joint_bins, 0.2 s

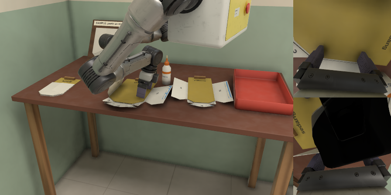R joints 52 18 -78 92 58 -93 -125, 452 -28 59, -8 -3 -100, -26 97 0, 94. L joints 43 7 -94 104 31 -97 111, 310 -66 18, 20 5 -98, 26 -97 0, 94. Torso joints 414. Base. Camera -292 878 516, 48 -77 -43, -85 -53 0

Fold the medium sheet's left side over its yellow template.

122 125 126 115 137 127 120 254 128 128 128 127 128 128 127 255 128 128 128 128
